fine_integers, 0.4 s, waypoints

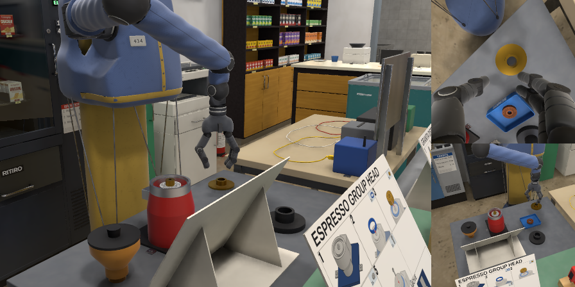R 563 -19 107, 0 0 -100, 55 83 -1, 56, tips 0 -40 177, 15 39 178, -15 39 178. Base. Camera 1568 -1037 588, -68 68 -28, 71 71 0
56322,-1901,10714,-9030,-30054,70,5603,0,-3972,17682,1517,3885,17843,-1517,3879,17832,0,0,0

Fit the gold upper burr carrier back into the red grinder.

54696,1629,7160,-6433,-30658,-35,5567,0,-3981,17679,1517,3895,17837,-1517,3888,17826,3,-2,0
